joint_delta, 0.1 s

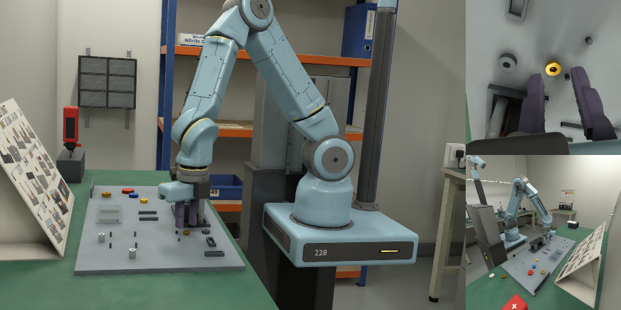R joints 95 31 32 128 -42 34 -76, 196 -366 43, 0 0 -100, 51 -86 0, 25. Torso joints 497. Base. Camera 1244 -527 383, -96 23 -18, 22 97 6

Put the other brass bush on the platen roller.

R499500498501499496503500 B500500500
